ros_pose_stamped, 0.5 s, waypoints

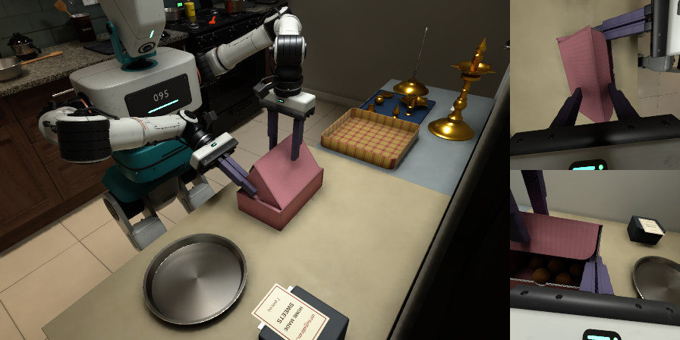R 487 7 90, 88 8 -46, 9 -100 0, 2. L 492 125 151, -4 -1 -100, -100 -7 4, 58. Camera 923 -416 613, -56 56 -60, 73 68 -5
right_pose: {position: {x: 0.4871, y: 0.0072, z: 0.0903}, orientation: {x: -0.855, y: -0.041, z: -0.517, w: 0.022}}
right_gripper: {position: 0.0020}
left_pose: {position: {x: 0.4921, y: 0.1248, z: 0.1508}, orientation: {x: 0.732, y: -0.680, z: -0.012, w: 0.017}}
left_gripper: {position: 0.0583}

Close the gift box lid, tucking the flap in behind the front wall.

right_pose: {position: {x: 0.4867, y: 0.0070, z: 0.0895}, orientation: {x: -0.855, y: -0.040, z: -0.516, w: 0.017}}
right_gripper: {position: 0.0000}
left_pose: {position: {x: 0.4940, y: 0.1250, z: 0.1488}, orientation: {x: 0.733, y: -0.680, z: -0.011, w: 0.014}}
left_gripper: {position: 0.0368}
